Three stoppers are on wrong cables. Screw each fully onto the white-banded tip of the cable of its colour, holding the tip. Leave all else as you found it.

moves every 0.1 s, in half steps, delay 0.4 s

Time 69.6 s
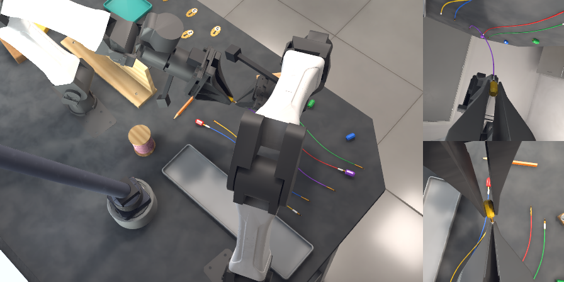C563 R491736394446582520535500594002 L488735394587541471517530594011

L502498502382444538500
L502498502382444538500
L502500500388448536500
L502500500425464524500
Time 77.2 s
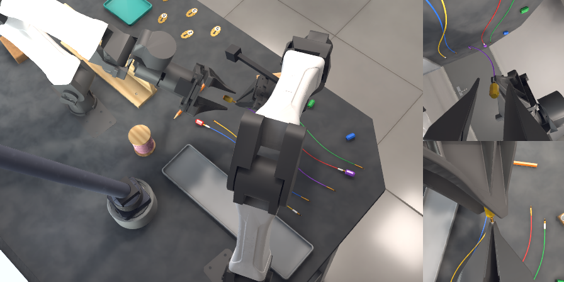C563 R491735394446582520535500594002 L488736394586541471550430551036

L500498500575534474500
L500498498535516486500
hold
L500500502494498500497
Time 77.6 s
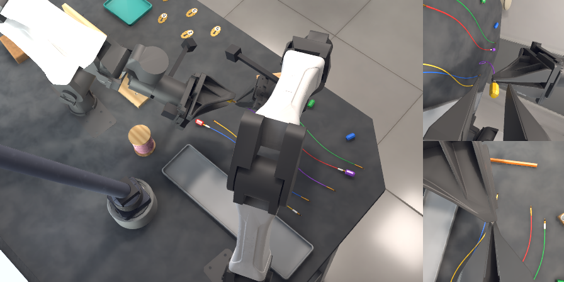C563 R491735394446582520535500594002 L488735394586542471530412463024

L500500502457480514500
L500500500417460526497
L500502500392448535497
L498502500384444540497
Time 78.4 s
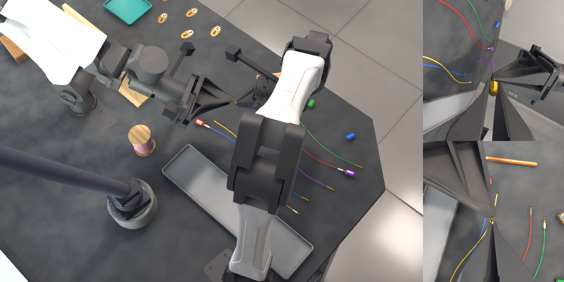C563 R491736394446582520535500594002 L488735394587540471547414522011

L500502498382444540497
L500500498384444540497
L498500500382444540504
L498500500382444540500
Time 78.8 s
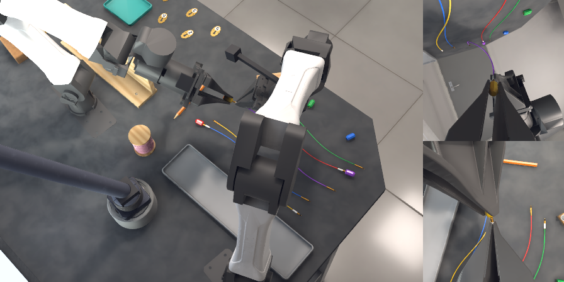C563 R491736394446582520535500594002 L488735394587540471539481590011

L498500500382446538500
L500500500382446540500
L500500500382446540500
L500500500382444540500
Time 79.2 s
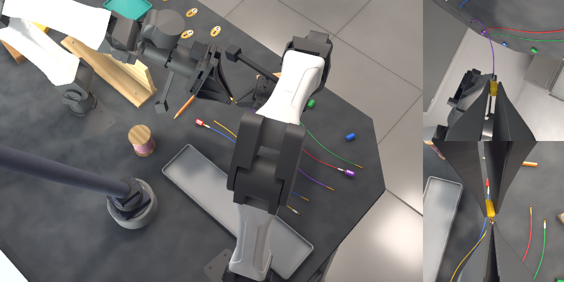C563 R491736394446582520535500594002 L488735393587540472500557582011

L500500502382444538500
L500500500386448536500
L500500500421466524500
L500500502465484512500
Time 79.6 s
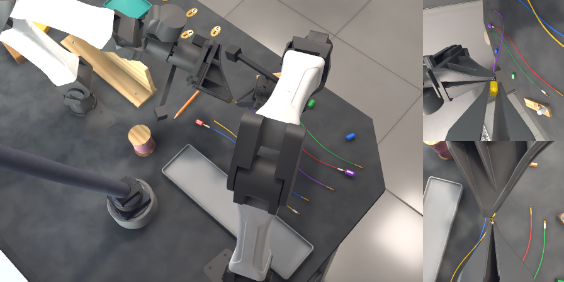C563 R491736394446582520535500594002 L488735394587541472461591514011

hold
hold
L500500500498500500510
L500500500498500500508
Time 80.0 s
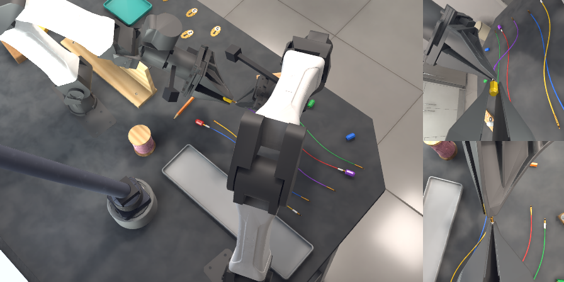C563 R491736394446582520535500594002 L488735394587541471451581467011

hold
hold
L500498498506502498517
L500498498541520486500
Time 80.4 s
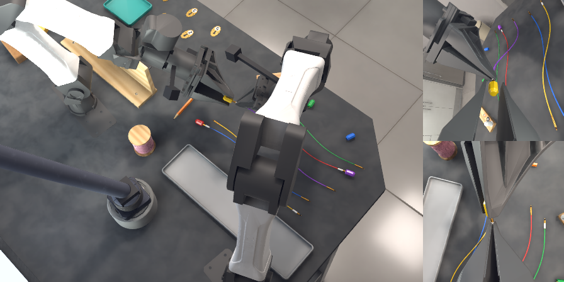C563 R491736394446582520535500594002 L488735394587541471451580466019

L500500500583538472500
L498500498608552465500
L498502498616556462500
L498502502618554462500
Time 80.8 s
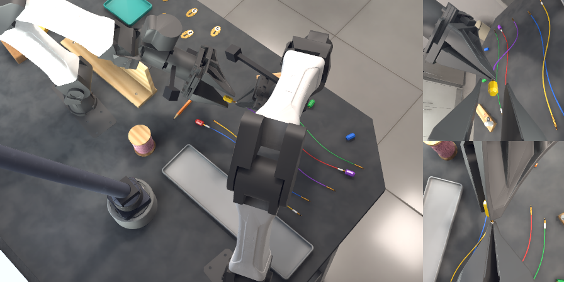C563 R491736394446582520535500594002 L488735394587541472452584476036

L498502502618554462500
L498502502618554462500
L500502500618556462500
L500502502620556462500
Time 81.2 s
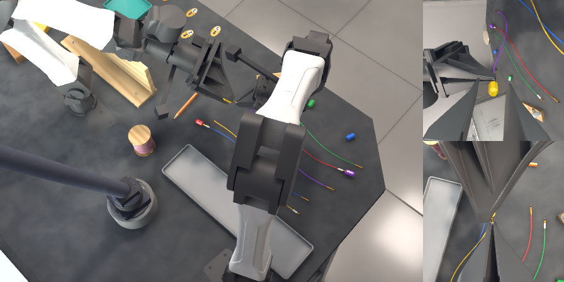C563 R491736394446582520535500594002 L488735393587540471480582553036

L500502502618554462500
L498500504618554460500
L498502504618554462500
L500500502618554462500
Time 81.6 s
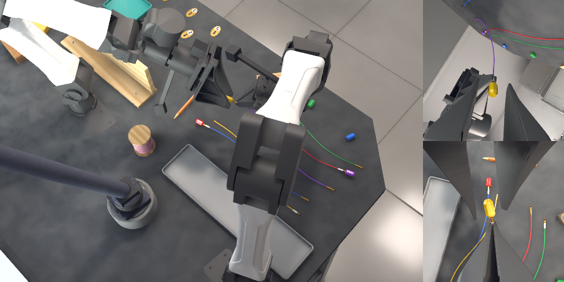C563 R491736394446582520535500594002 L488735393587540471522521595036

L502498502618554460500
L502496502618556458500
L502494502618556458500
L500494502618554460500
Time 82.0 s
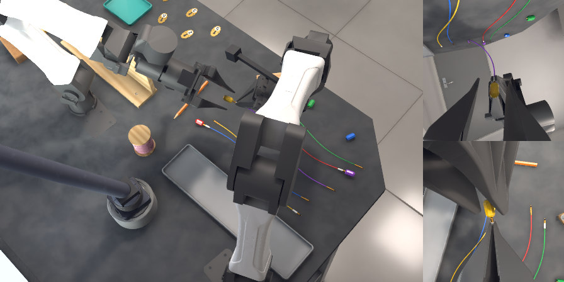C563 R491736394446582520535500594002 L488736394586541471550437560036

L500494502612552462473
L500496500575534474500
L502498498533516486500
L500500500508504496496
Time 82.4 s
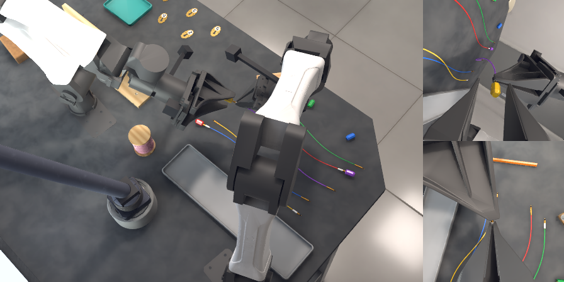C563 R491736394446582520535500594002 L488736394587541471540409489036

L500500500502502500500
hold
L500500500494496502500
L500500500459480514500
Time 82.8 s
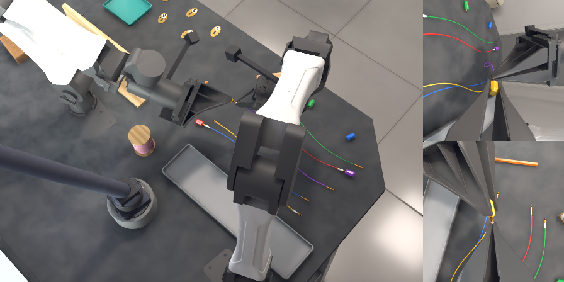C563 R491736394446582520535500594002 L488735394587540471525414455011

L500500502417460528500
L500500502392448535500
L500500500384444538500
L500500498384446538500
L500500498382446540500
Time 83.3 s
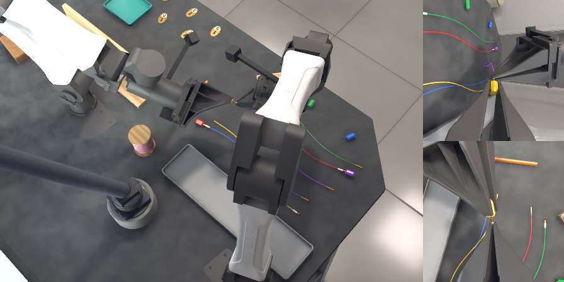C563 R491736394447582520535500594002 L488735394587540471536409481011

L500500498382446540500
L500500498382444540500
L500500498382444540500
L500500498382444540500
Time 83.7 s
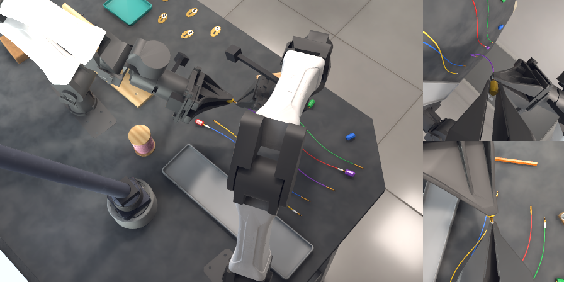C563 R491736394447582520535500594002 L488735394587540471549430551011

L500500498382446540500
L500500500382446540500
L500500500380444540500
L500498500382444540500
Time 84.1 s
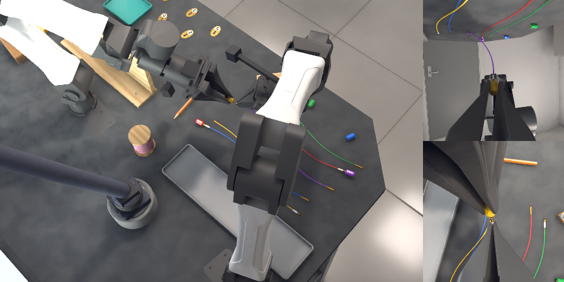C563 R491736394447582520535500594002 L488735394587540471531501595011

L502498500382444540500
L502498500382446538500
L502498502380444538500
L500498502388448536500
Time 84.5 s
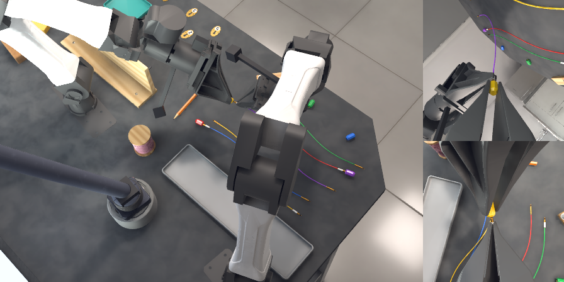C563 R491736394447582520535500594002 L488735393587541471489572569011

L500500500423466524500
hold
L500500500490496502500
hold
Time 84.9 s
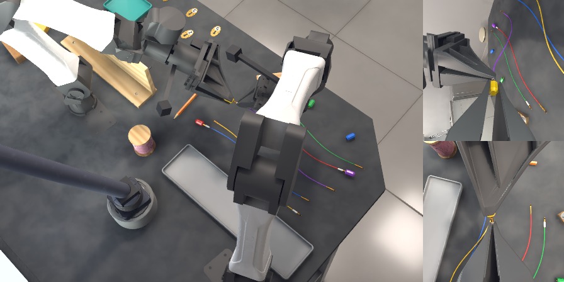C563 R491736394447582520535500594002 L488735394587541472455589492011

hold
L500500500500500500510
L500500500500500500509
L500500500506502498515
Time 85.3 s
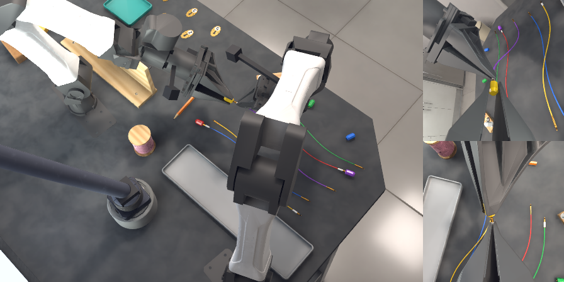C563 R491736394447582520535500594002 L488735394587540471451580466011

L500500500541520486500
L500500500583538472500
L500500498610550462500
L498502500616554462500
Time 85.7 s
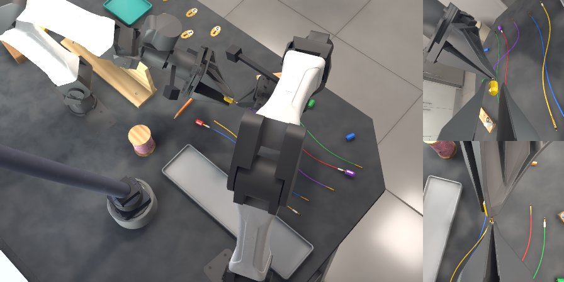C563 R491736394447582520535500594002 L488735394587540471451581467020

L498502502618554462500
L498502500618554462500
L498504500618554462500
L500502502620554460500
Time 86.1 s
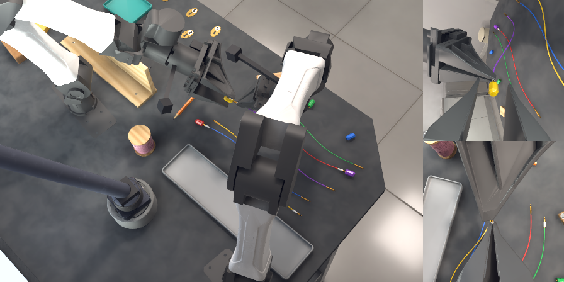C563 R491736394447582520535500594002 L488735393587540471466591524036

L500502502620554460500
L500502502620554460500
L498500504618554462500
L498500504618554462500
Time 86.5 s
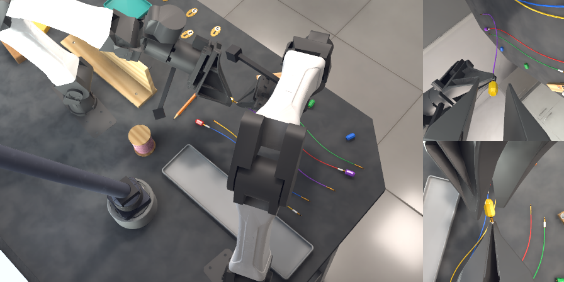C563 R491736394447582520535500594002 L488735393587540471506550587036

L498500502618554462500
L500500502620554460500
L502496502620554458500
L502496502618554458500
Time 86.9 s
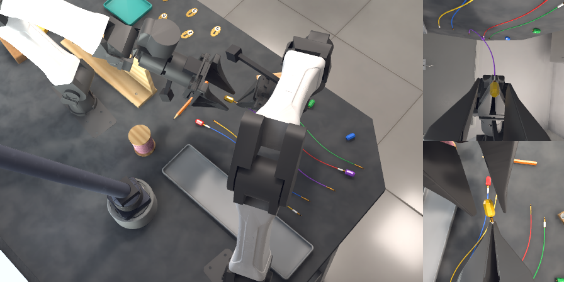C563 R491736394447582520535500594002 L488736394587540470545462581036

L502494502618554460500
L500494502612552462473
L500496500577536474500
hold
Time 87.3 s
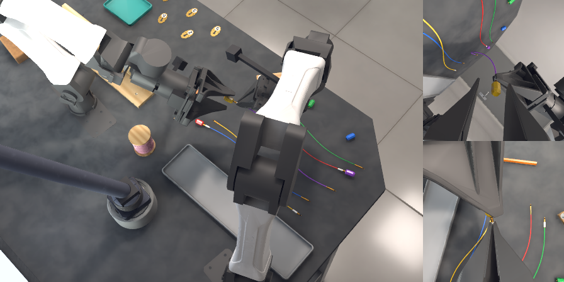C563 R491736394447582520535500594002 L488736394587540471545411512036

hold
L500500500494498500497
L500500500459480512497
L500500500417462526497
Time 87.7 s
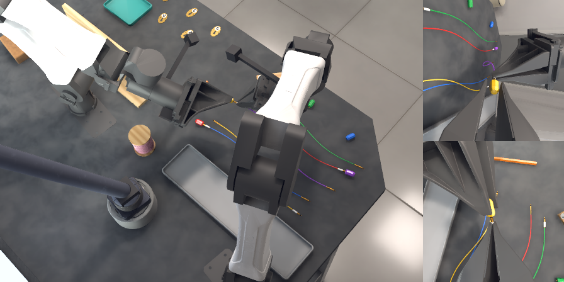C563 R491736394447582520535500594002 L488735394587541471526414456011

L500502502392448535500
L500502500384446540500
L500502498382446540500
L500500498380444540500
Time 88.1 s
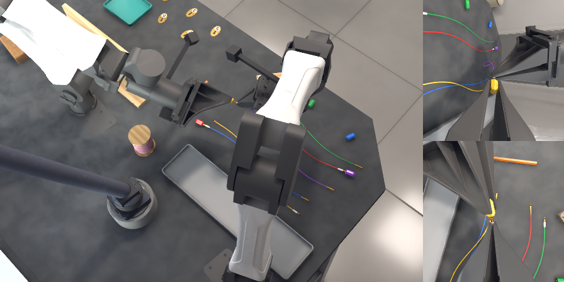C563 R491736394447582520535500594002 L488735394587540470532410471011

L498500498380444540500
L500500498380446540500
L500500498380446540500
L500500498382446542500
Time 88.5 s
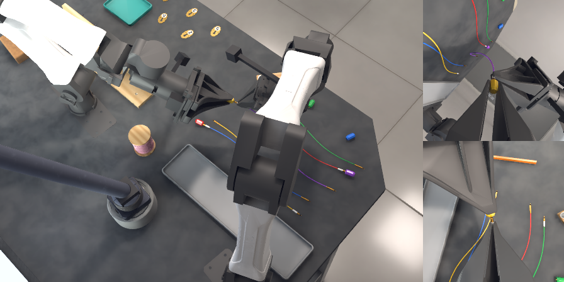C563 R491736394447583520535500594002 L488735394587539471549429551011

L500500500382446542500
L500500500382446540500
L500500500380446540500
L500500500382446540500
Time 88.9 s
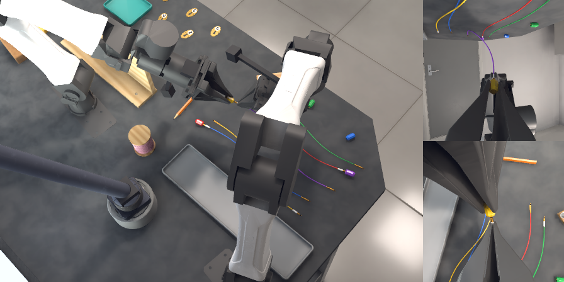C563 R491736394447583520535500594002 L488735393587539471527512596011

L500500500380446540500
L500500500382446540500
L500498500382446538500
L500498500388450536500
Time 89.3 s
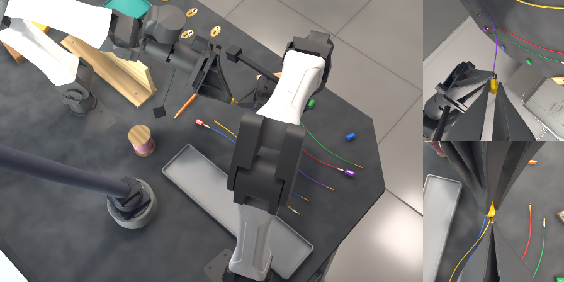C563 R491736394447583520535500594002 L488735394587540471490572569011

L500498500423466524500
L502500502465484512500
hold
hold
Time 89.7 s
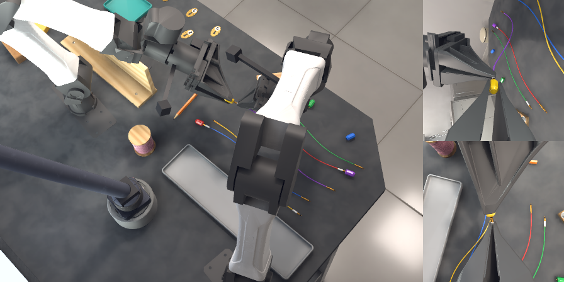C563 R491736394447583519535500594002 L488735394587540471454587483011

L500500500
hold
hold
hold
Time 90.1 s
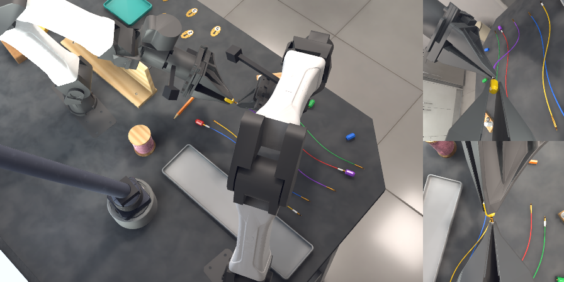C563 R491736394447583519535500594002 L488735394587540471451581467011

L500500500
hold
hold
hold
L500500500500500500508
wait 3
L500500500500500500517
L500500500526512491500
L500500498567530477500
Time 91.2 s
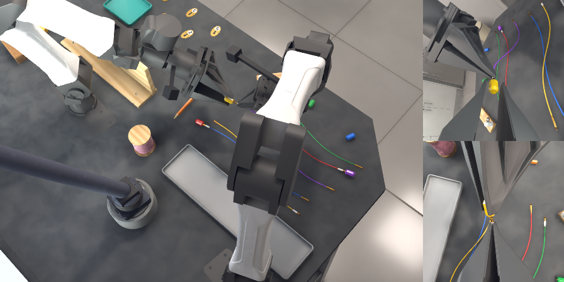C563 R491736394447583519535500594002 L488735394587540471451581467019

L500500498600546467500
L500500500614552462500
L498502500618554462500
L498504500618554462500
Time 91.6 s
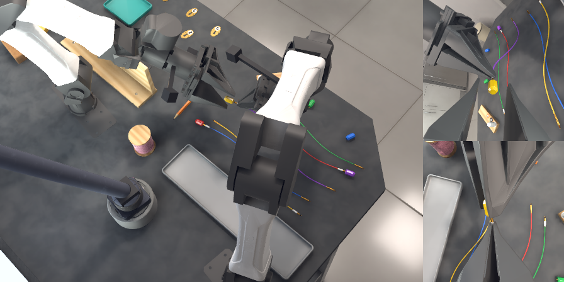C563 R491736394447583519535500594002 L488735394587540471455588486036

L498504502620554460500
L500502504618554460500
L500502504618552460500
L500502502618552460500
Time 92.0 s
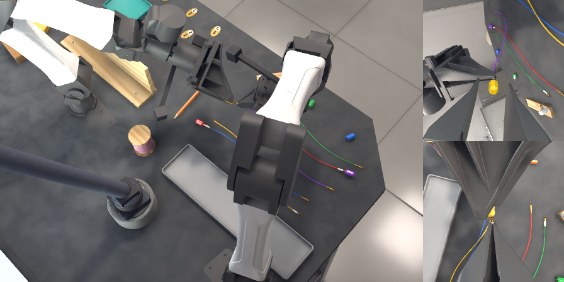C563 R491736394447583519535500594002 L488735393587540470486577563036

L500500502620552460500
L498500502620552462500
L498500504620554462500
L500498504618554460500
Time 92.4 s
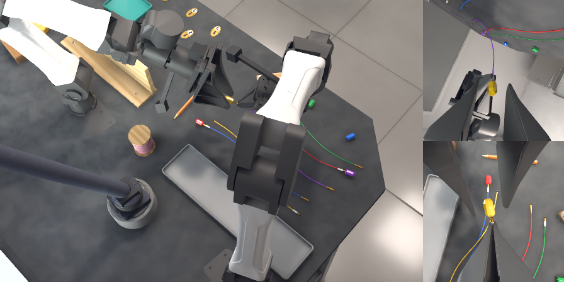C563 R491736394447583519535500594002 L488736394587539470528510595036

L502498502618554460500
L502496502618554458500
L502494502620554458500
L502494502618552458473
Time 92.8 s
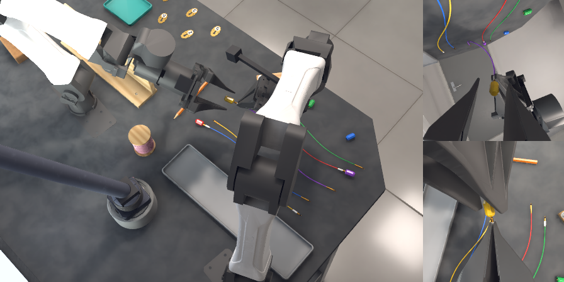C563 R491736394447583519535500594002 L488736394587540470550435558036

L502496502590540467500
L500498500549522482500
L500498500518508493497
hold
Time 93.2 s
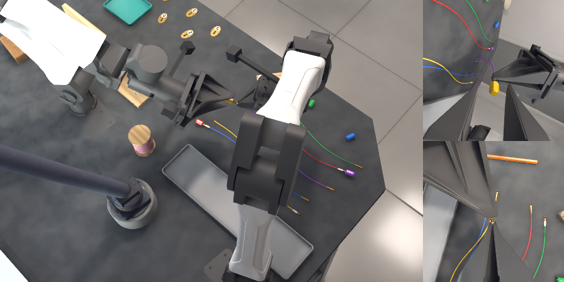C563 R491736394447583519535500594002 L488735395587540471534409477024

L500500500
L500500500500500500500
L500500500472488509500
L500500500431470523500
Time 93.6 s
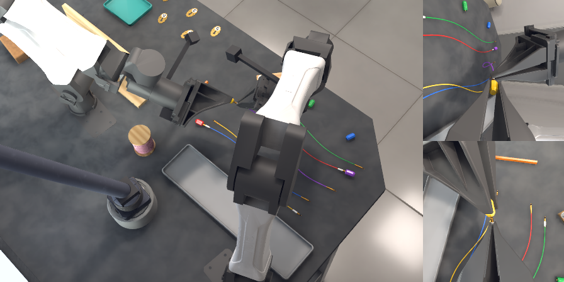C563 R491736394447583519535500594002 L488735394587539471524414455011

L500500500398454535500
L500500500386446538500
L498500498382446540500
L498500496380446540500
L498500498380446540500
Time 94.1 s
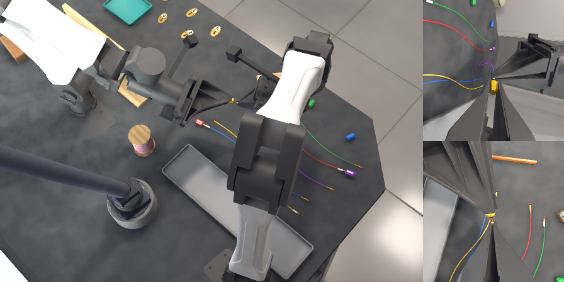C563 R491736394447583520535500594002 L488735394587539470539408493011

L498500498382446540500
L498500498382448540500
L498498498382448540500
L500498498382446540500
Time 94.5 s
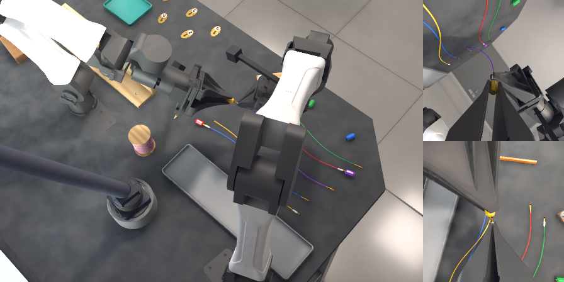C563 R491736394447583520535500594002 L488735394587539471548446570011

L500498500382446540500
L500498500382446540500
L500498500382446540500
L502500500382446540500
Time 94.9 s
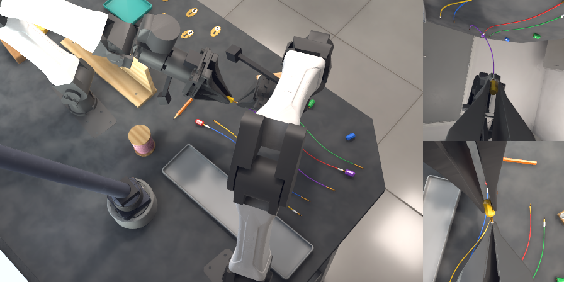C563 R491736394447582520535500594002 L487735394587539470522524595011

L502498500382448540500
L500498500382448538500
L500498502380446538500
L496496504407458529500
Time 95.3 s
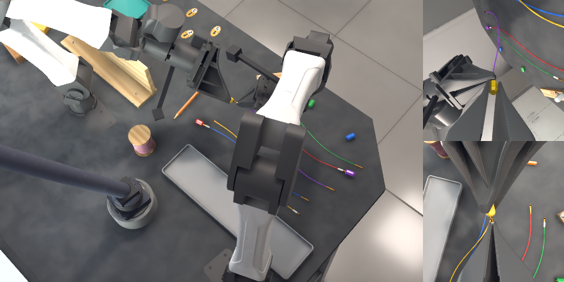C563 R491736394447582520535500594002 L488735394587540471478584550011

L490494506449478517500
L488496505
hold
L496500500498500502500
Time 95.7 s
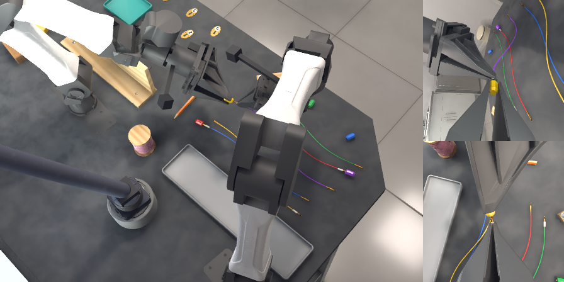C563 R491736394447582520535500594002 L487734394587539471453584473011

hold
hold
L496500500
L484492503
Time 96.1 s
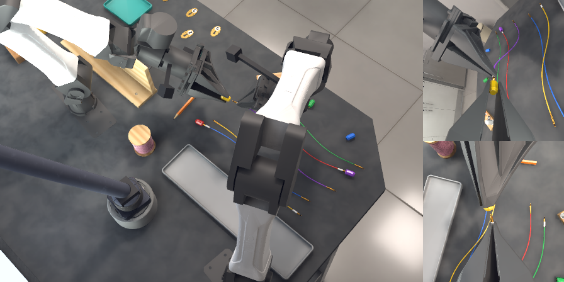C563 R491736394447582520535500594002 L486734395587539471452581466011

R498502500500500500500 L468486506
R489516513496502492500 L450482502498502500500
R477538527489504485500 L439484491500506500500
R466564548485508473500 L436490465500510498500
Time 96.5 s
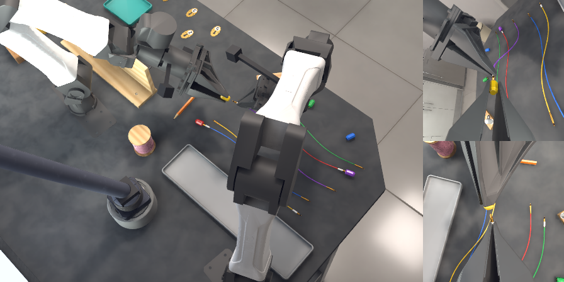C563 R491736394447582520535500594002 L485733395587539471452581466011

R459582560482510465500 L437496441500516496500
R457588564486514465500 L440500423500520494500
R459584558490514468500 L444502417498520494500
R468572540495510476500 L454504426498518494500
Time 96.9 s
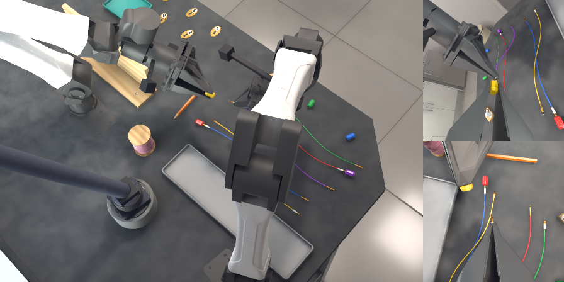C563 R486744400457589515538502593002 L474729392587537467452582468011

R483560523497506486500 L465504446498514496500
R495548510 L480500467498508496500
R500536504498502498511
R502520502
